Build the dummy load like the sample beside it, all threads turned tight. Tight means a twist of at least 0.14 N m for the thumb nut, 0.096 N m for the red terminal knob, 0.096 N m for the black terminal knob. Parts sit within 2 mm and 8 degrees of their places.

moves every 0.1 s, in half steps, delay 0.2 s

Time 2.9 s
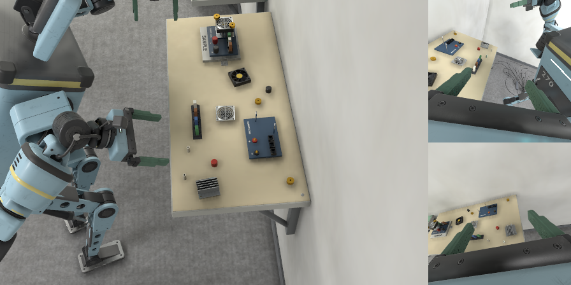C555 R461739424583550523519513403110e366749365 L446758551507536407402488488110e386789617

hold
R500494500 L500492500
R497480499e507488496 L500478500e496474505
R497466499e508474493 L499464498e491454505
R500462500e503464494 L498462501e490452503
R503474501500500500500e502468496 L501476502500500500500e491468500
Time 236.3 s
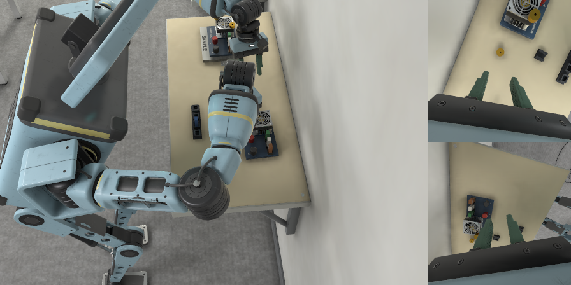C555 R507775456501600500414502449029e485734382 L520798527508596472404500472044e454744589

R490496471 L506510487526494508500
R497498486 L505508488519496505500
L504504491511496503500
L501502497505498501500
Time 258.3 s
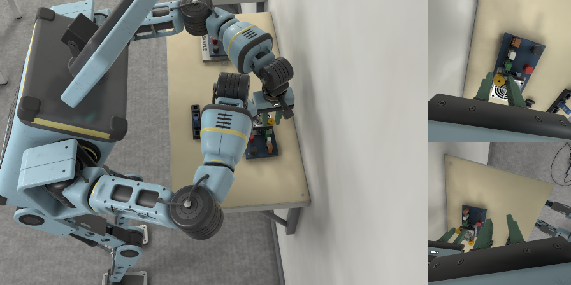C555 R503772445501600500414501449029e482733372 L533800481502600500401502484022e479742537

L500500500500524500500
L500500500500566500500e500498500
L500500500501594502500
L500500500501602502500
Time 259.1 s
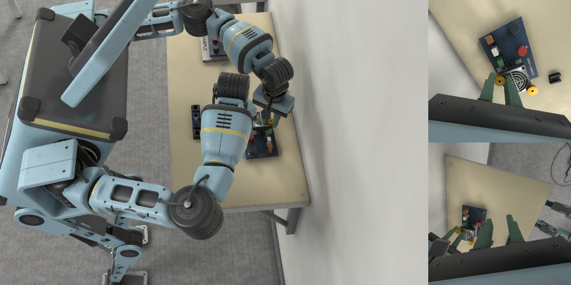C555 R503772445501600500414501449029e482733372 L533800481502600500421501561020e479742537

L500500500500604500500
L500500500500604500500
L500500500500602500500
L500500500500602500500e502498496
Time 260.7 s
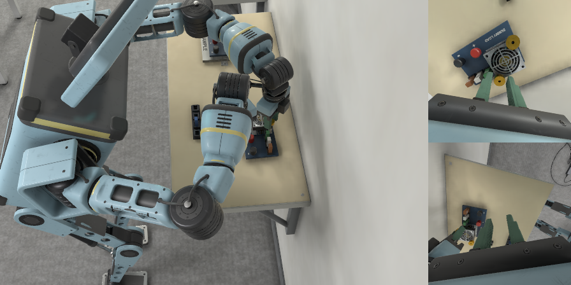C555 R503772445501600500414501449029e482733372 L533800481502600500557499582029e480744538

L500500500500396500500
L500500500500396500500
L499500498500398500500
L500500500500398500500e501490495
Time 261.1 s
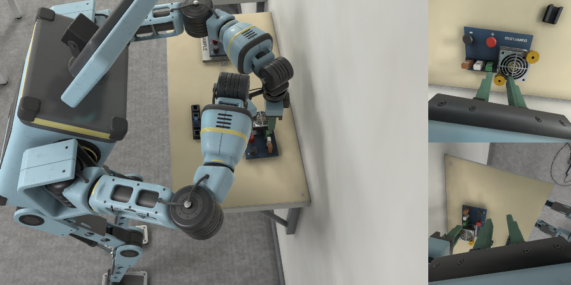C555 R503772445501600500414501449029e482733372 L533800481502600500491500600029e480744538

L500500500500396500500
L500500500500396500500
L500500500500398500500
L500500500500398500500
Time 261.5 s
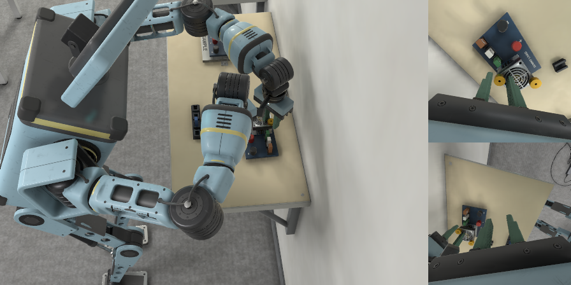C555 R503772445501600500414501449029e482733372 L533800481502600501423501564029e479742537

L500500500499404498500
L500500500499440498500
L500500500500478500500
hold
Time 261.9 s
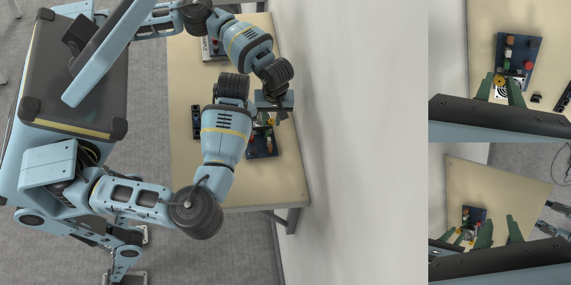C555 R503772445501600500414501449029e482733372 L533800481502600500400502494029e479742537

L500500500500502500471
hold
hold
hold
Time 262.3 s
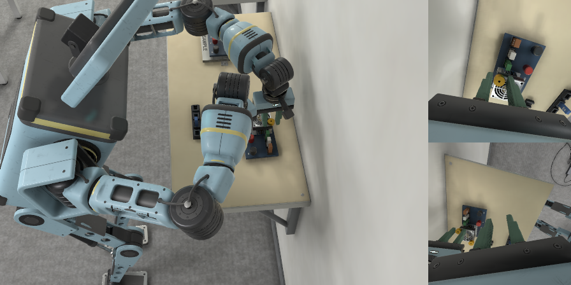C555 R503772445501600500414501449029e482733372 L533800481502600500401502484022e479741537

L500500500500506500500
L500500500500542500500
L500500500500582500500
L500500500500600500500
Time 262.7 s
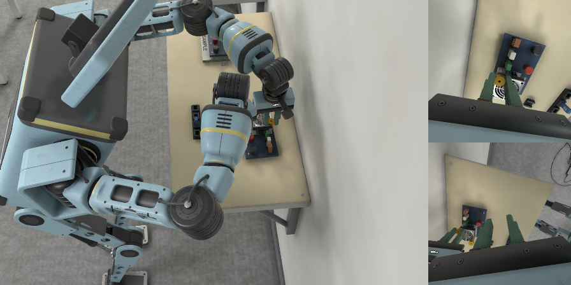C555 R503772445501600500414501449029e482733372 L533800481502600500401502486020e479741537

L500500500500604500500e500498500
L500500500500604500500
L500500500500602500500
L500500500500602500500
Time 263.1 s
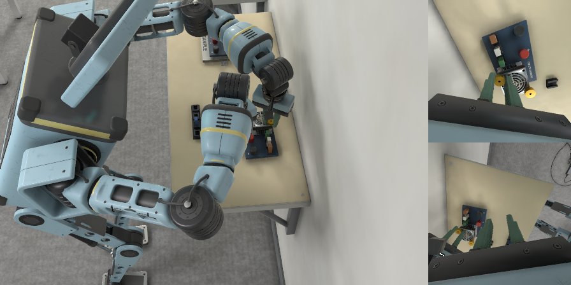C555 R503772445501600500414501449029e482733372 L533800481502600500415501553020e479742537

L500500500500604500500
L502500499500604500500
L502500499500604500500
L502500499502604499500
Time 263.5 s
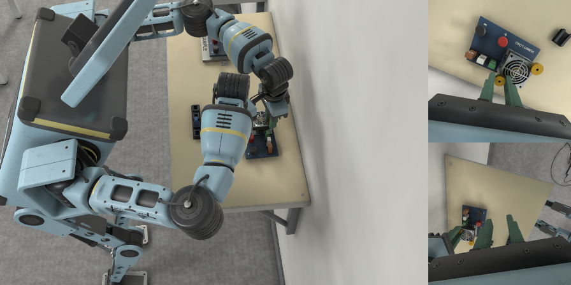C555 R503772445501600500414501449029e482733372 L533800481502600500477501597020e480743538

L502500499502596499500
L502500499500560500500
hold
hold
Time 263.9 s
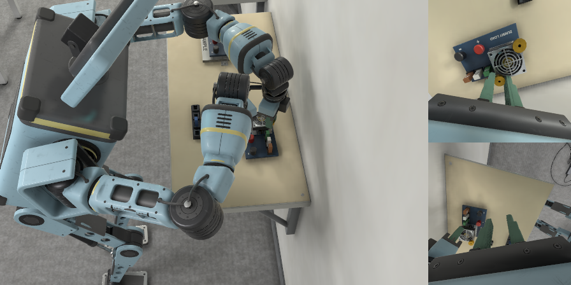C555 R503772445501600500414501449029e482733372 L533800481502600500551499586020e480745538

hold
L500500500500500500510
L500500500500500500509
hold
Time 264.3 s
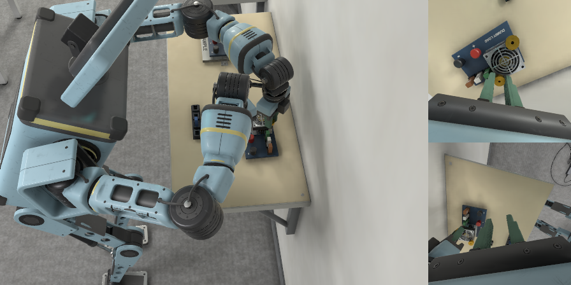C555 R503772445501600500414501449029e482733372 L533800481502600500559499581020e480745538

hold
L499500498500476500500
L499500498500434500500
L500500500500406500500e501492497
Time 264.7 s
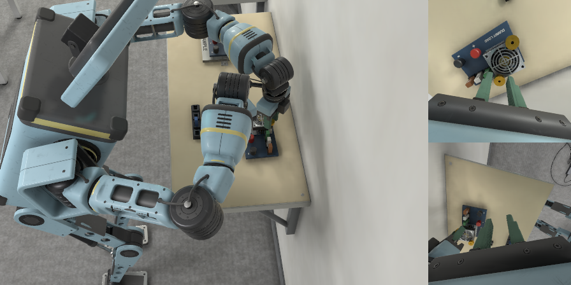C555 R503772445501600500414501449029e482733372 L533800481502600500557499582029e480745538

L500500500500398500500
L500500500500398500500
L500500500500396500500
L500500500500396500500
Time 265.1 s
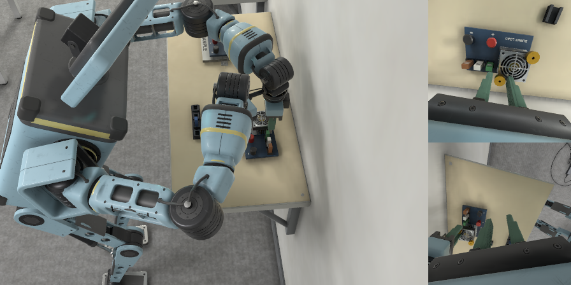C555 R503772445501600500414501449029e482733372 L533800481502600500491500600029e480744537

L500500500500398500500
L500500500500398500500e499488498
L500500500500396500500
L500500500500396500500
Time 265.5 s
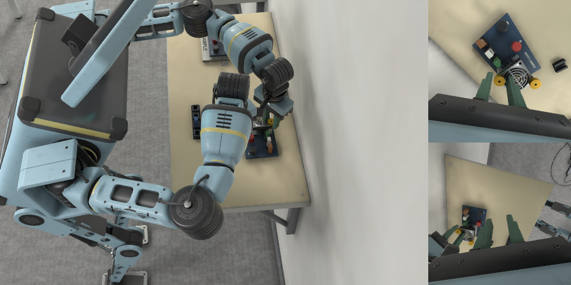C555 R503772445501600500414501449029e482733372 L533800481501600500424501564029e480743537

L500500500500398500500
L500500500500420500500
L500500500500462500500
hold
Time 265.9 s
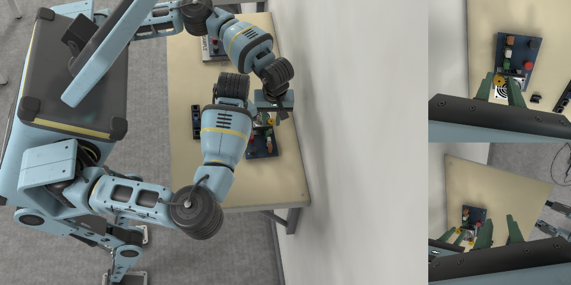C555 R503772445501600500414501449029e482733372 L533800481501600500400501494029e479741537

hold
L500500500500500500471
hold
hold
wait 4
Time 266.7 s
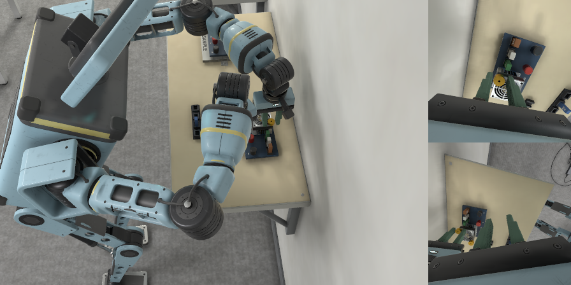C555 R503772445501600500414501449029e482733372 L533800481501600500401501484028e479741537

hold
L500500500500524500500
L500500500500566500500
L500500500500594500500
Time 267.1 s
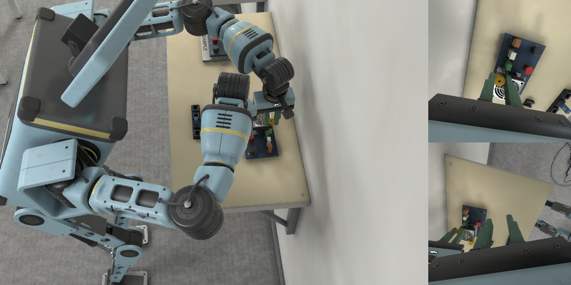C555 R503772445501600500414501449029e482733372 L533800481501600500401501487020e479741537

L500500500500602500500
L500500500500602500500
L500500500500602500500
L500500500500602500500
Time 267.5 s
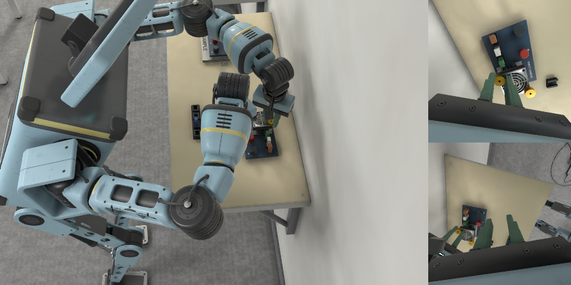C555 R503772445501600500414501449029e482733372 L533800481501600500415501553020e480742537

L500500500500604500500
L500500500500604500500
L500500500500604500500e500498500
L500500500500602500500
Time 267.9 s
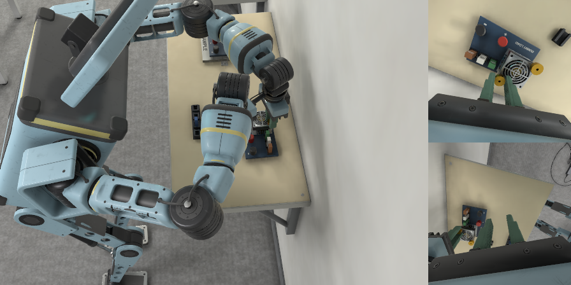C555 R503772445501600500414501449029e482733372 L533800481501600500478500597020e480744537

L502500499500602500500
L502500499500580500500
L500500500500538500500
L500500500500510500500
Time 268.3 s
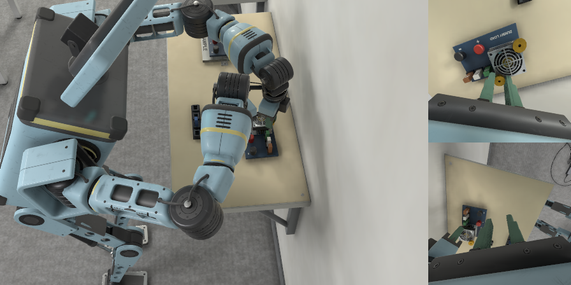C555 R503772445501600500414501449029e482733372 L533800481502600500551499586020e480744538

hold
hold
L502500499500500500510
L502500499500500500509
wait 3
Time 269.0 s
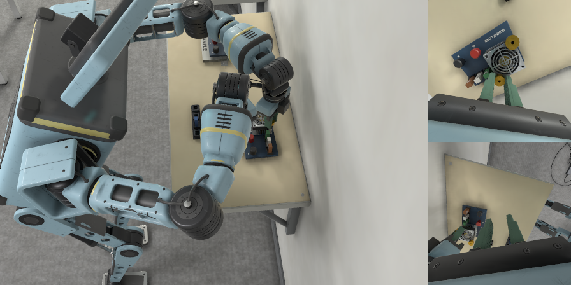C555 R503772445501600500414501449029e482733372 L533800481502600500559499581020e480744538

hold
L498500501500476500500
L498500501500434500500
L500500500500406500500
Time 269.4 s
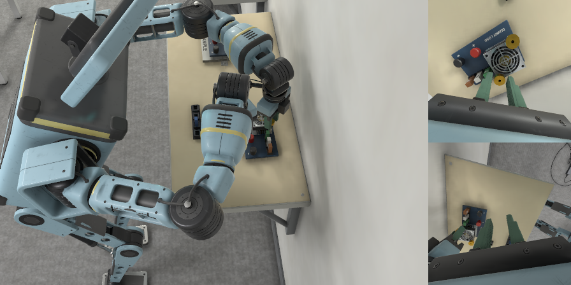C555 R503772445501600500414501449029e482733372 L533800481502600500559499581029e480744537

L500500500500398500500
L500500500500398500500
L500500500500398500500e499488498
L500500500500396500500
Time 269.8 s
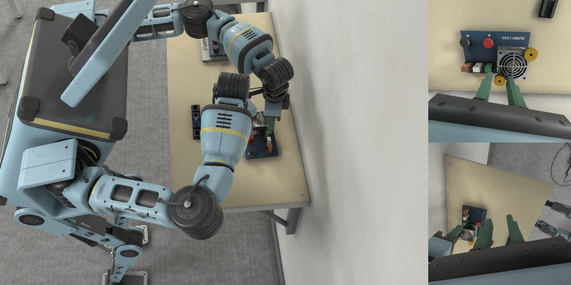C555 R503772445501600500414501449029e482733372 L533800481502600500501500600029e480744537

L500500500500396500500
L500500500500396500500
L500500500500398500500
L500500500499398498500
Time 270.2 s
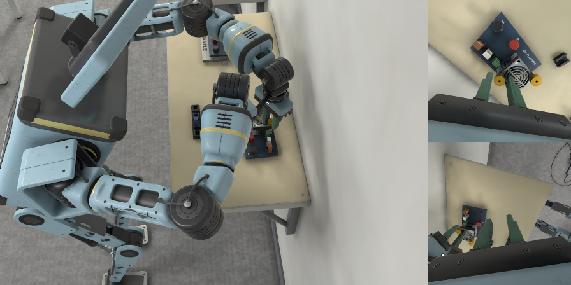C555 R503772445501600500414501449029e482733372 L533800481501600500430501571029e479742537

L500500500499396498500
L500500500500420500500
L500500500500462500500
hold
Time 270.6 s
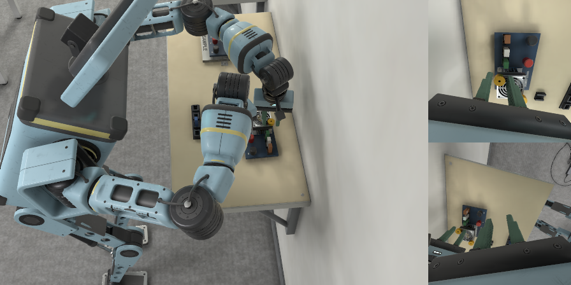C555 R503772445501600500414501449029e482733372 L533800481502600500400502493029e479742537

hold
L500500500500500500471
hold
hold
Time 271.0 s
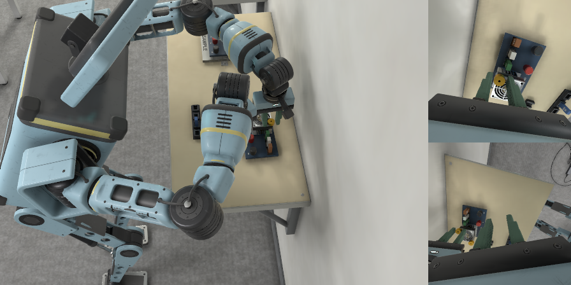C555 R503772445501600500414501449029e482733372 L533800481502600500401502484029e479742537

hold
L500500500500524500500
L500500500501566502500
L500500500501594502500
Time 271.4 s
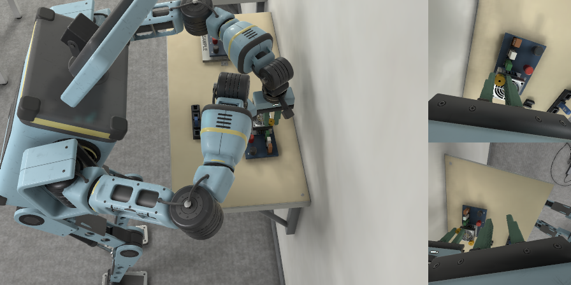C555 R503772445501600500414501449029e482733372 L533800481502600500401502484020e479742537

L500500500500602500500
L500500500500604500500
L500500500500604500500e500498500
L500500500500602500500
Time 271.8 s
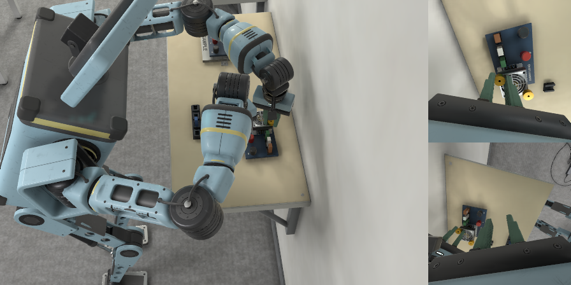C555 R503772445501600500414501449029e482733372 L533800481502600500410501544020e479743537

L500500500500602500500
L500500500500604500500
L500500500500604500500
L500500500500604500500
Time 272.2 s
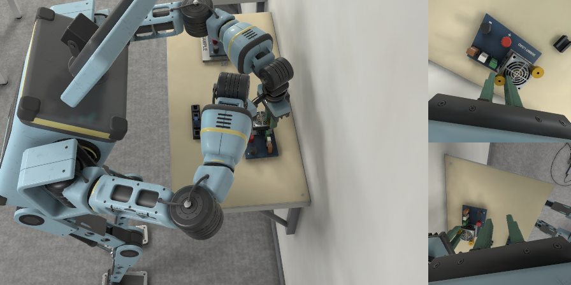C555 R503772445501600500414501449029e482733372 L533800481502600500468500595020e479743537

L500500500500604500500
L500500500500580500500
L500500500500538500500
hold
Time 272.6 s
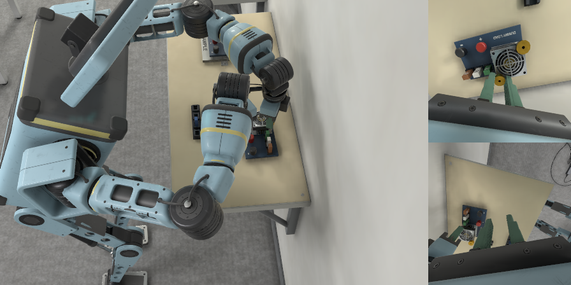C555 R503772445501600500414501449029e482733372 L533800481502600500551499586020e480745538

hold
L500500500500500500510
L500500500500500500509
hold
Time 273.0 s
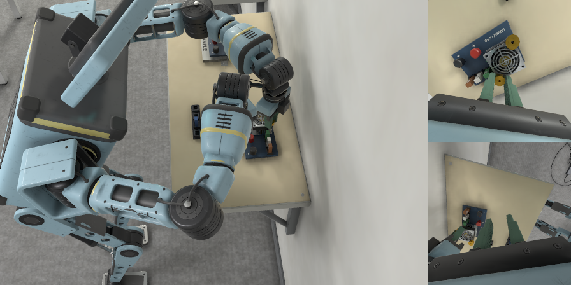C555 R503772445501600500414501449029e482733372 L533800481502600500559499581020e480745538

hold
L500500500500492500500
L500500500500456500500
L500500500500418500500
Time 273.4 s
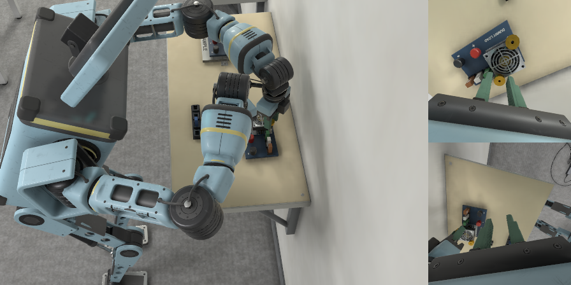C555 R503772445501600500414501449029e482733372 L533800481502600500559499581029e480745538

L500500500500400500500
L500500500500396500500e501492497
L499500498500396500500
L500498500500398500500
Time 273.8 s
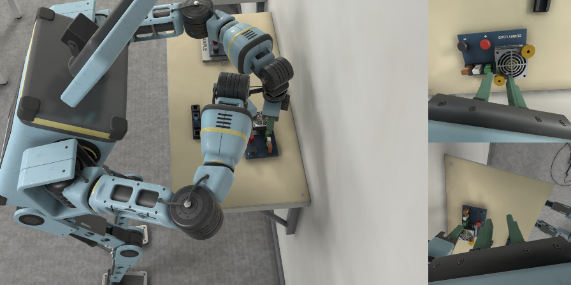C555 R503772445501600500414501449029e482733372 L533800481502600500511500599029e480745538

L500500500500398500500
L500500500500396500500
L500500500500396500500e499490498
L500500500500398500500
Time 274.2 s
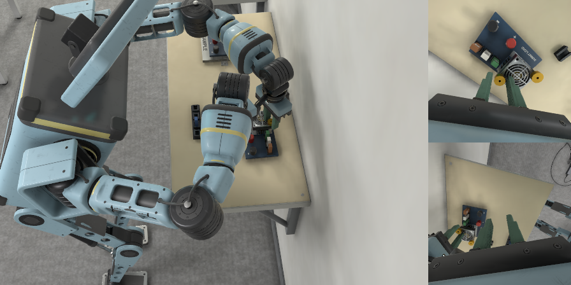C555 R503772445501600500414501449029e482733372 L533800481502600500438501578029e480743537

L500500500500398500500
L500500500500404500500
L500500500500440500500
hold
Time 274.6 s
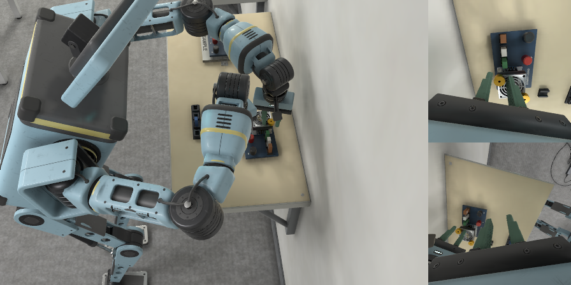C555 R503772445501600500414501449029e482733372 L533800481501600500401501511029e479742537

L500500500500496500500
L500500500500500500471
hold
hold
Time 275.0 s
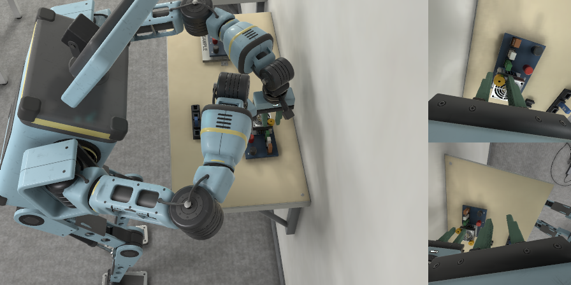C555 R503772445501600500414501449029e482733372 L533800481501600500401501484029e479741537

hold
L500500500500508500500
L500500500500544500500
L500502500500582500500
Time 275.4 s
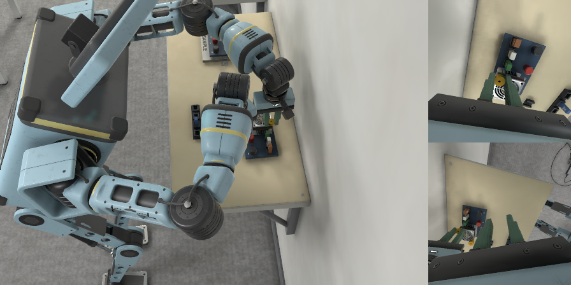C555 R503772445501600500414501449029e482733372 L533800481501600500401501484020e479741537

L500502500500598500500
L500502500500602500500
L500502500500604500500
L500502500500604500500
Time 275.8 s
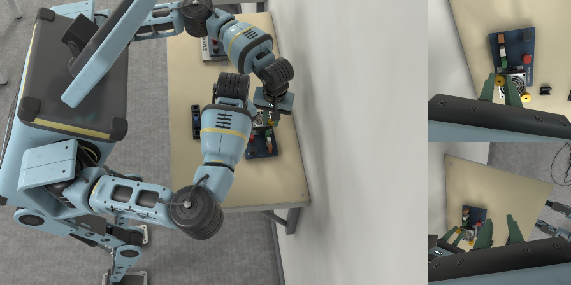C555 R503772445501600500414501449029e482733372 L533800481501600500406501535020e480743537

L500502500500602500500e498496504
L500502500500602500500
L500502500500604500500
L502502499500604500500
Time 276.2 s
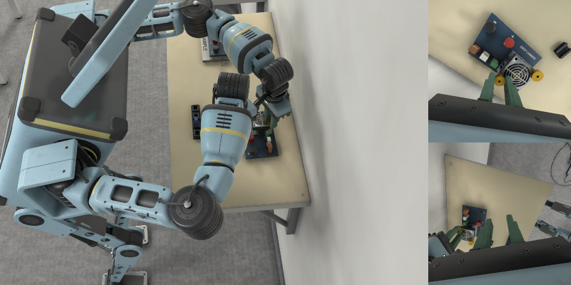C555 R503772445501600500414501449029e482733372 L533800481502600500468500595020e480743537

L502502499500604500500
L502502499500596500500
L502502499500560500500
hold
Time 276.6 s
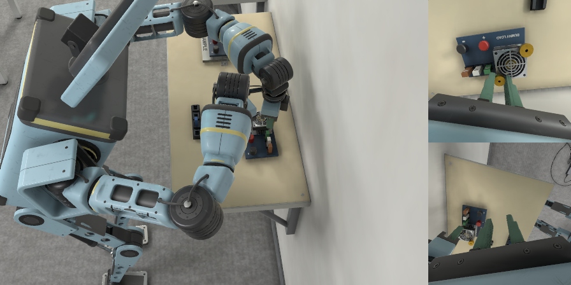C555 R503772445501600500414501449029e482733372 L533800481502600500535499594020e480744538

hold
hold
L502502499500500500510
L502502499500500500509
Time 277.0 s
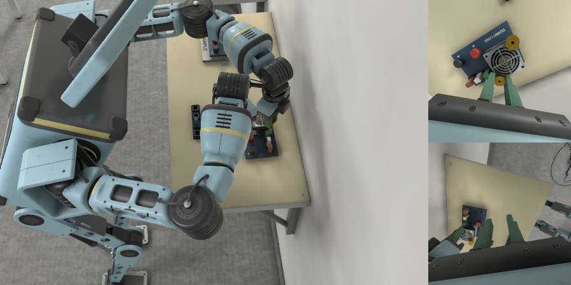C555 R503772445501600500414501449029e482733372 L533800481502600500559499581020e480744538

hold
hold
L500498500500476500500
L500498500500434500500
